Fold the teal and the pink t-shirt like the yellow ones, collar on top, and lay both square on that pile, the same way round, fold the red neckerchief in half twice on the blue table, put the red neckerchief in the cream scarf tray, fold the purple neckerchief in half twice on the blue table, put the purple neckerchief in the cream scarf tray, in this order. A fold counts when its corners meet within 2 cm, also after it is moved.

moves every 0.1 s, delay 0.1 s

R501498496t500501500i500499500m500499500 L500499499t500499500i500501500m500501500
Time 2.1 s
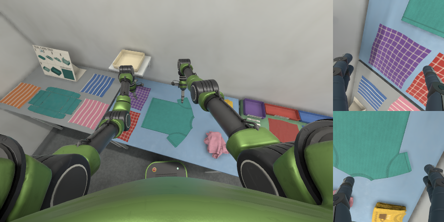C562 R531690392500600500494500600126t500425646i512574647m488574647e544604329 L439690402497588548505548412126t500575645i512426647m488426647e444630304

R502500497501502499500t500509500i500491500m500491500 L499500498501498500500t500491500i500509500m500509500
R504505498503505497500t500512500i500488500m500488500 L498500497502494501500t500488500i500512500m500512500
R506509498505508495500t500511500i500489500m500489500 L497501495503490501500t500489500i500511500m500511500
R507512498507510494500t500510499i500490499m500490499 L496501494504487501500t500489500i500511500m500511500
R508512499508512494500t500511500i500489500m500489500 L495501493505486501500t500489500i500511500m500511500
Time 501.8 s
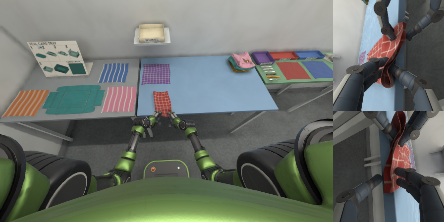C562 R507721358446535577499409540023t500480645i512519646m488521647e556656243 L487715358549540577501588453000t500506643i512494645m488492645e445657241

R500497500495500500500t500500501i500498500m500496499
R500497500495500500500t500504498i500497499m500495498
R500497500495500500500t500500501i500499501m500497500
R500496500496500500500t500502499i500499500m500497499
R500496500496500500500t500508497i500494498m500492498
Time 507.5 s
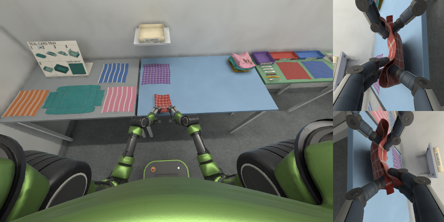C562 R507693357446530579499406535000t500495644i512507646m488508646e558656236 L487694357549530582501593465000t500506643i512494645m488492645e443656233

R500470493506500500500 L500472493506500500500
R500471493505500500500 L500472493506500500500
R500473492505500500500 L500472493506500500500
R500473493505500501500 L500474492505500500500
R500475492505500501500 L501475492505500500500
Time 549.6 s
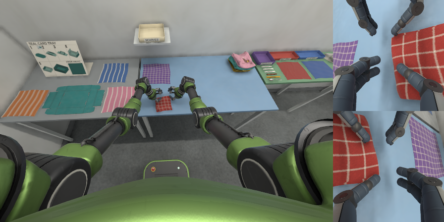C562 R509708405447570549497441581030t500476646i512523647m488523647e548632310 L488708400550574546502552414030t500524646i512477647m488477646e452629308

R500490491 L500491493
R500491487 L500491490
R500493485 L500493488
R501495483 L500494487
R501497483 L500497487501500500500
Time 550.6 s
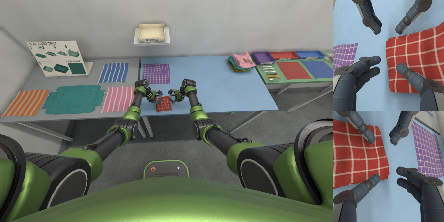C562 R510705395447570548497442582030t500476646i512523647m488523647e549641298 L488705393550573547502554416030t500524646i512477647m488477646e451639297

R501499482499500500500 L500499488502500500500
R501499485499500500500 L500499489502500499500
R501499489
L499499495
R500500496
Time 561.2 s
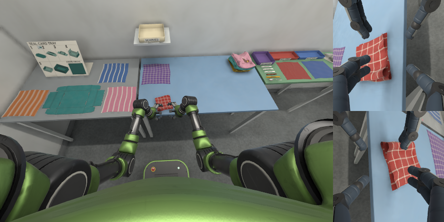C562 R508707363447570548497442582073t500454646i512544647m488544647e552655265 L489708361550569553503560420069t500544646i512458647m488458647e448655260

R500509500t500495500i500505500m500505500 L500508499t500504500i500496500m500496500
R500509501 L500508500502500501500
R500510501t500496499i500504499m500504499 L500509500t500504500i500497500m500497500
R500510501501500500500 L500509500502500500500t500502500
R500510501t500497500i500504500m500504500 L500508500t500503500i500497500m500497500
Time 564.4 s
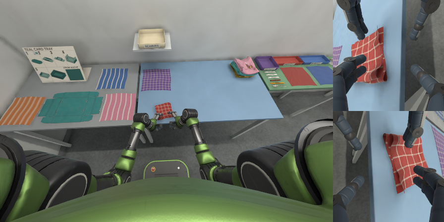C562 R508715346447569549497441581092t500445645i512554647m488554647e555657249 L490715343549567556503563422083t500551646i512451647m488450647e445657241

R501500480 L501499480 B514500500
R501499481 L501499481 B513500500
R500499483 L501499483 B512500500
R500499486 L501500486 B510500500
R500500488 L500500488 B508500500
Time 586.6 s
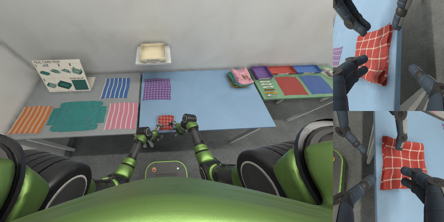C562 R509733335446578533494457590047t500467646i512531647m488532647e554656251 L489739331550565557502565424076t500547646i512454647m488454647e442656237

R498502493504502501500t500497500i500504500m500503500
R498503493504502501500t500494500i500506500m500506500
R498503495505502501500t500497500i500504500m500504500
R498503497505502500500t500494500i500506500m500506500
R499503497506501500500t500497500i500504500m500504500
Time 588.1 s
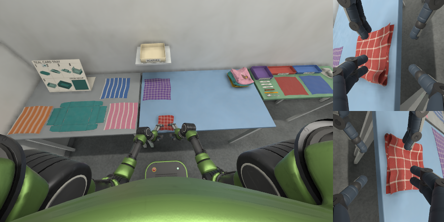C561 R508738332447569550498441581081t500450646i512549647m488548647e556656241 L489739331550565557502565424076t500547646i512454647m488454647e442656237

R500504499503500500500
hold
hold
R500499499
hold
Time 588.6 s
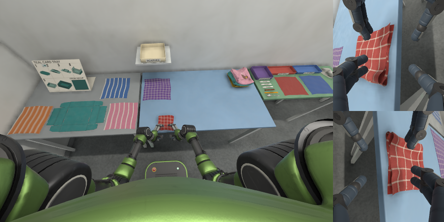C561 R508740332447567552498438578083t500449646i512549647m488549647e556656241 L489739331550565557502565424076t500547646i512454647m488454647e442656237

hold
R500497499499500500500t500499500 L500500499
R500496499498500500500t500504500i500497500m500496500 L500501499
R500494500497500500500t500502500i500498500m500498500 L500502499
R500493500496500500500t500504500i500497500m500496500 L500502500
R500492500495500500500t500510499i500491500m500491500 L500503500
R500492500495500500500t500504500i500496500m500497500 L500503499
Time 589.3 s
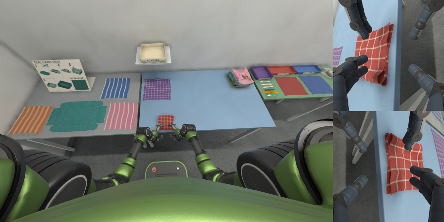C561 R508738332447568550498440580079t500451646i512548647m488547647e556656241 L489739332550565557502565424076t500547646i512454647m488454647e442656237

R500492500495500500500t500505500i500496500m500495500 L500504499
R500492500495500500500t500501500m500499500 L500504499
R501492500495500500500t500501500 L500504499
R501493500494500500500t500502500i500497500m500498500 L500505499
R501494501494500500500t500505500i500496500m500496500 L500505499
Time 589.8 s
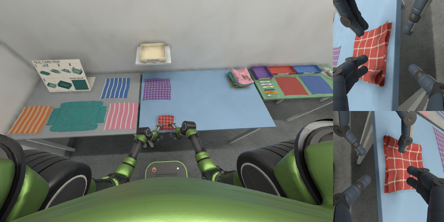C562 R508735332447572546498445584067t500458646i512542647m488541647e556656243 L489741331550565557502565424076t500547646i512454647m488454647e442656238

R501495501494500500500t500503500i500497500m500497500 L500505500
R501496501495499500500t500503500i500497500m500497500 L500505500
R501496502495498500500t500509498i500492499m500492499 L500505500
R502496503495498500500t500504500i500495500m500495500 L500505499
R502496504495498500500t500504500 L500505499
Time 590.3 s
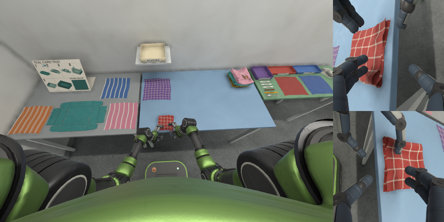C562 R508734333447575540498452588058t500463645i512538647m488537647e555656246 L489743332550565557502565424076t500547646i512454647m488454647e443656239

R502497505496498500500t500510499i500492499m500492499 L500504499
R502497506496497500500t500505500i500495500m500495500 L500504499
R502498507497497499500i500495500m500495500 L500504499
R502498506t500503500i500497500m500497500 L500504499
R502499506498498499500t500510498i500492499m500493499 L500504499
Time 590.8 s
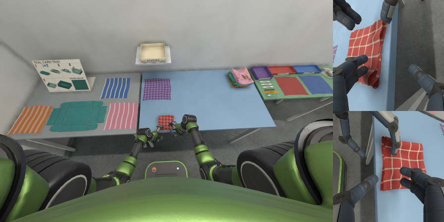C562 R509733335446577533495457590040t500472645i512529646m488529646e554656251 L489745332550565557502565424076t500547646i512454647m488454647e443656240

R501499505499498500500t500504500i500495500m500496500 L500503499
R501500506t500502501i500496501m500496501 L500503499
R501501506t500501500i500498500m500498500
R501501506t500509497i500493498m500493498 L500502499
R500502505501499500500t500504500i500495500m500495500
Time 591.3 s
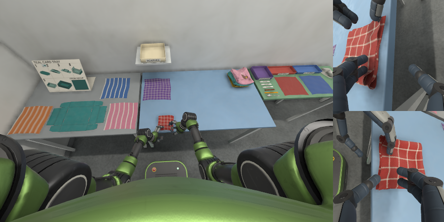C562 R510733338445578531492459591030t500477645i512523647m488523646e553656255 L489747331550565557502565424077t500547646i512454647m488453646e443656240

R500502504m500497501
R500502503t500500502i500498501m500498501
R500502503t500500501i500499500m500499500
R500502502501500500500t500507498i500494498m500494498 Lm500502501
R500503501t500502499i500497499m500498499 Lm500503501
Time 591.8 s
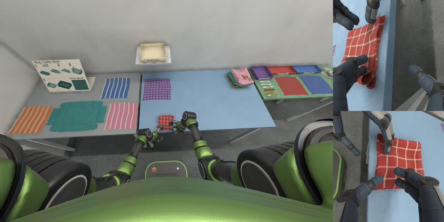C562 R510734339445578531492458590020t500482645i512518646m488518646e553656257 L489747331550565557502565424077t500547646i512454647m488452646e443656240

R500504500t500508497i500493498m500493498
R500504499t500500501i500500501m500501501
R500505499t500505498i500497499m500497499
R500505499t500495503i500504502m500503502 Lm500504500
R500505500t500495502i500503501
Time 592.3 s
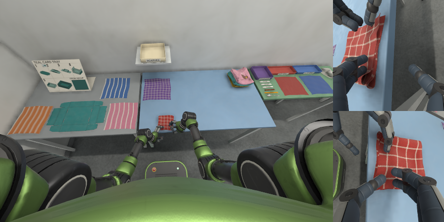C561 R510735340445577532492457590010t500487644i512514645m488514645e553656258 L489747332550565557502565424077t500547646i512454647m488452647e443656240

R500505500 Lm500505500
R500505499
R500505499
R500505499
hold
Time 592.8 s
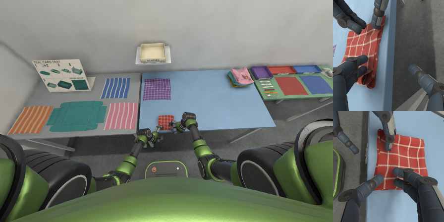C562 R510737340445577532492457590017t500483646i512516646m488516647e553656259 L489747332550565557502565424077t500547646i512454647m488452647e443656240

hold
Lm500505501
Rt500497501
Rt500496501 Lm500506500
hold
Rt500495501
R500501500t500495502 Lm500506500
R500501501500500500500
R500501502t500495502
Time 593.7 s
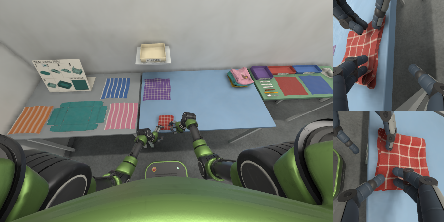C561 R510738340445577531492457590015t500484644i512516646m488516647e553656259 L489747332550565557502565424077t500547646i512454647m488453647e443656241

R500502502t500495502
R500502503t500495502
R500502503500500500500t500494502
R500502504
R500502504499500500500
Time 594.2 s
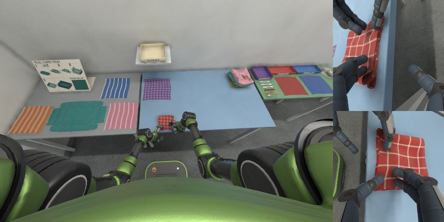C561 R510738341445577531492458590016t500483645i512516646m488516647e552656261 L489747332550565557502565424077t500547646i512454647m488453647e443656241

Lm500507500
R500503503
Rt500495502
R500503502
hold
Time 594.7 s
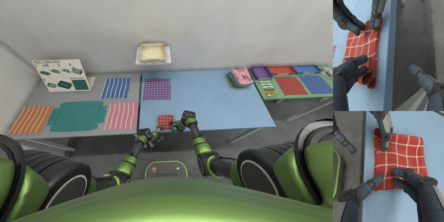C561 R510738342444578530492459591017t500482645i512516646m488516647e552656262 L489747332550565557502565424077t500547646i512454647m488453646e443656241

hold
R499503501
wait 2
R500503501498500499500
R500503501495500499500
R500503501492500498500
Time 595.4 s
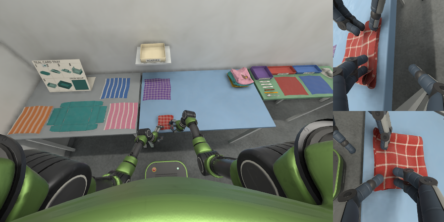C561 R510738343445578530492459591017t500482645i512516646m488516647e552655263 L489747332550565557502565424077t500547646i512454647m488453646e443656241

R500504501490500498500
R499504501488500498500
R500503501487500499500
R500504501487500499500
R500504500488500499500
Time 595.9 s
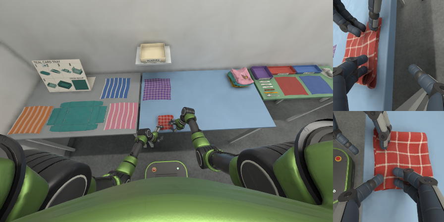C561 R510738343446582519491472596017t500482646i512516646m488516647e551654271 L489747332550565557502565424077t500547646i512454647m488453646e443656241

R500503500489500498500
R500503499490500498500e496489525
R500503499493500499500
Rt500495501
hold
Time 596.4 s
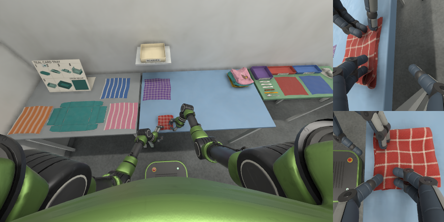C562 R510739344447585507491486599018t500481646i512516646m488516647e549651281 L489747332550565557502565424076t500547646i512454647m488453646e443656240

R500503497m500501500
Rt500498500
hold
Rt500499500
Rt500508497i500495498m500495499 Lm500506501
R500502499501500500500t500516494i500489496m500490497
R500502500t500520491i500486494m500486495
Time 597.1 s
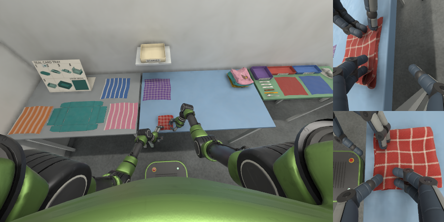C561 R510739344447585506491487599015t500483645i512514646m488516646e549651282 L489747332550565557502565424077t500547646i512454647m488453647e443656241

R500502500502500500500t500515494i500489496
R501502500503500500500i500493498m500491497
R501501501504500500500t500505499i500495499m500493498
R501501501504500500500i500494498 Lm500507500
R501501501504500500500t500506498i500494498m500492498
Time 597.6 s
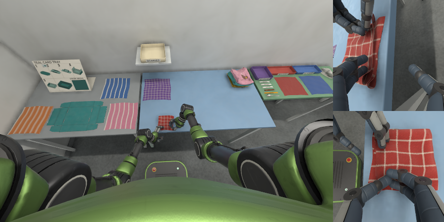C562 R510740344447584509491483598000t500497640i512505643m488507643e549651280 L489747332550565557502565424077t500547646i512454647m488453647e443656240

Ri500494498
R500501500502500500500t500507497i500494498m500492497
R500501500m500492497
Ri500494498
Rt500507497
hold
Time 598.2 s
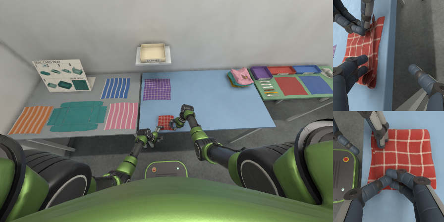C561 R510739345447584512490480598000t500497641i512504644m488506644e550652279 L489747332550565557502565424076t500547646i512454647m488453647e443656241

Rt500506498i500495498m500493498
Rt500505498
Ri500496498m500494498
R500501499495500500500t500501500i500499500m500497499
R500501499490500499500t500493503i500506502m500504501
R500500499488500499500t500488504i500510503m500508502
R500500498489500499500t500487504i500510502m500509502
R500499497491500499500t500489503i500509502m500511503
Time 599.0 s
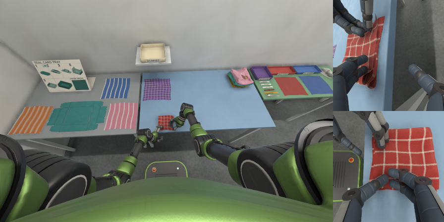C561 R510739345447585505490489599003t500489644i512510646m488508644e549650283 L489747332550565557502565424076t500547646i512454647m488453647e443656241

R500499497493500499500t500494501i500506500m500513503 Lm500506500
R500500497t500496500i500505500m500514503
R499500496t500497500i500505500m500514503 L500501499
R499501496500500500500t500496500i500505500m500514502
R499501496t500496500i500505500m500514502
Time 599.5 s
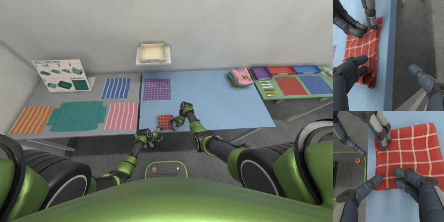C562 R510739343448586498490496599022t500480645i512519646m488520646e548648287 L489747332550565557502565424077t500547646i512454647m488453647e443656240

R500501496t500496500m500512501
R500500496t500497500i500503500m500511501 Lm500506500
R500499496502500500500m500508501
R500498497504500500500t500498500i500502500 Lm500506499
R500497497505500501500i500502500m500503501
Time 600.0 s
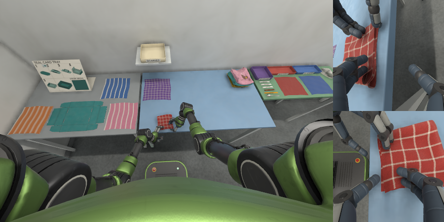C562 R510739342448585500490495599035t500475646i512523646m488531647e549649285 L489747332550565557502565424077t500547646i512454647m488453647e443656241

R500497497506500501500t500498500i500503500
R500496497507500501500t500498500i500502500m500496500 Lm500506500
R500495496508500501500t500497500i500503500m500495499
R500495495508500501500t500498500m500495499
R500495494508500501500t500497500i500503500m500498499
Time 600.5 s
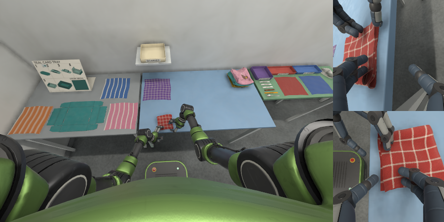C562 R509738339447585507491486599039t500472646i512527647m488530647e549652276 L489747330550565557502565424076t500547646i512454647m488453646e442657239

R500496494508501501500 Lm500506501
R500496492508501501500t500497500i500503500m500502500
R500496491508501501500i500502500
R500495489508501501500t500497500i500503500m500503500
R501496488507501500500
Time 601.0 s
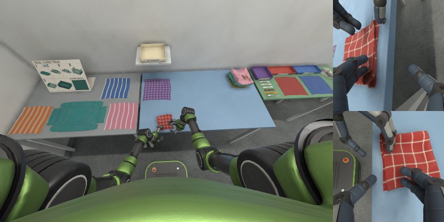C562 R510736339446583516491475597044t500469646i512530647m488530647e551654268 L489747332550565557502565424076t500547646i512454647m488453646e443656240

R501496487507502500500t500497500i500503500m500503500
R501496487507502500500
R500497488508502501500t500497500i500503500m500503500 Lm500506501
R500498488508502501500
R500499489508502501500t500497500i500503500m500503500
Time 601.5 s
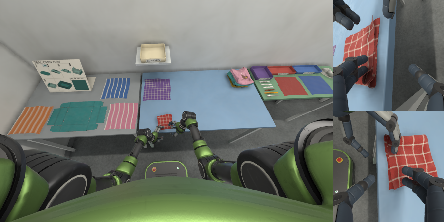C562 R510735335447581526494466594051t500465646i512533647m488533646e553656257 L489747332550565557502565424077t500547646i512454647m488453647e443656241

R500500490508502501500t500498500
R500502491508501501500t500498500i500502500m500502500
R500503491508501500500m500502500
R500503492509501500500t500498500i500502500m500502500 Lm500506500
R500504492509501500500
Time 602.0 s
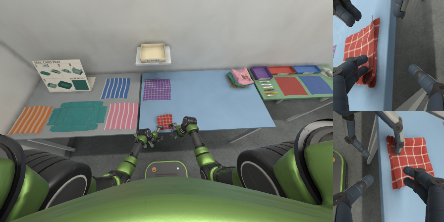C561 R510735332447577535496456590056t500463646i512536646m488536646e554656249 L489747332550565557502565424077t500547646i512454647m488453647e443656241

R500504493508501500500t500498500i500502500m500502500
R500505494508501501500
R500505494507501501500t500498500i500502500m500502500
R500506494507501501500
R500505495506501500500t500499500
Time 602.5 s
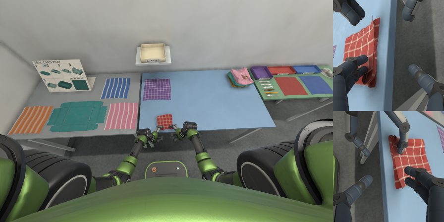C561 R510737330447572544497447585061t500460645i512538646m488538646e556656242 L489747332550565557502565424076t500547646i512454647m488453647e443656241

R500504496504501500500
hold
hold
hold
hold
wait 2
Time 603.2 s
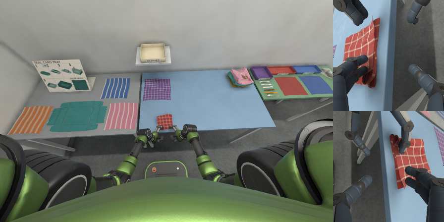C561 R510738329447570547498443582062t500460645i512539646m488539646e556656239 L489747332550565557502565424076t500547646i512454647m488453647e443656241

R499500500
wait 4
R500501500 L500499499
L500497499m500505500
R500503501501500500500 L500496499
R500503501 L500495499499500500500
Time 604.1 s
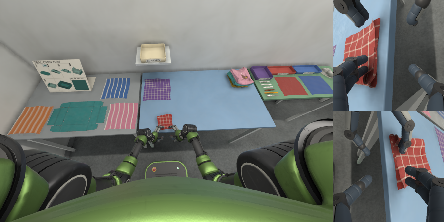C561 R509738329447570547498443582062t500460645i512539646m488539646e556656239 L489747332550565557502565424076t500547646i512454647m488455647e443656241

R500504501 L500494500
R500504501501500500500 L500494500m500501500
R500504501502500500500 Lm500498500
R500505501 L500497500501500500500m500497500
R500505501502500500500 L500498501502500500500m500497500
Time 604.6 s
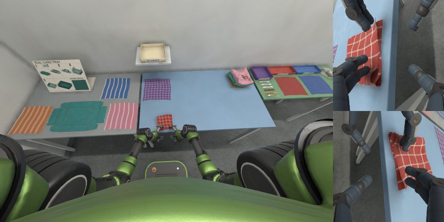C561 R509740330447570548498442581062t500460645i512539646m488539646e556656240 L489745332550566557502564423075t500547646i512454647m488457647e443656240

R500506500 L501499502503500500500m500499500
R500506500 L501500503504500500500t500499500i500501500m500499500
R500506500501500500500 L501501504504500501500
R500506499
R500506499 L500501502503500500500
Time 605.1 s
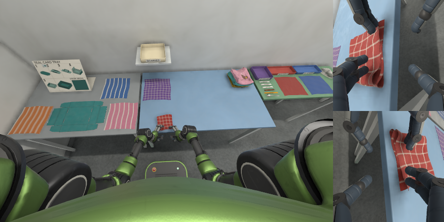C561 R509743330447569550498441580062t500460645i512539646m488539646e556656241 L490745333550564559502567426075t500547646i512454647m488455647e443656240

R500505499 L500502501
R500505499 L500503500
R500505499 L500504500
R500504499 L500504500
R500504499 L500505500
